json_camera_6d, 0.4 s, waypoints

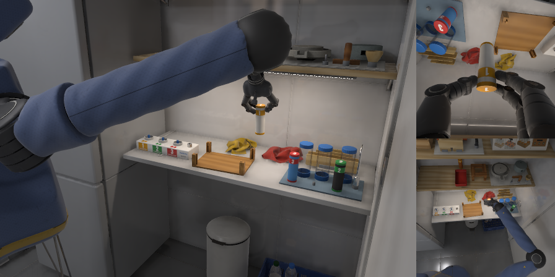R 218 -126 1363, 23 50 83, -94 -12 33, 30, tips 0 -26 175, 15 28 177, -15 26 177. Base. Camera 652, 0 -94 -34
{"arm": {"position": [0.218, -0.126, 1.363], "rotation": [-0.268, 0.856, -0.441, -0.936, -0.123, 0.330], "gripper": 0.030, "thumb": [0.000, -0.026, 0.175], "index": [0.015, 0.028, 0.177], "middle": [-0.015, 0.026, 0.177]}, "base": [0.000, 0.000, 0.000]}

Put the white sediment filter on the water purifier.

{"arm": {"position": [0.086, -0.148, 1.434], "rotation": [-0.192, 0.860, -0.472, -0.970, -0.093, 0.225], "gripper": 0.015, "thumb": [0.000, 0.009, 0.158], "index": [0.015, -0.004, 0.164], "middle": [-0.015, -0.003, 0.166]}, "base": [0.000, 0.000, 0.000]}
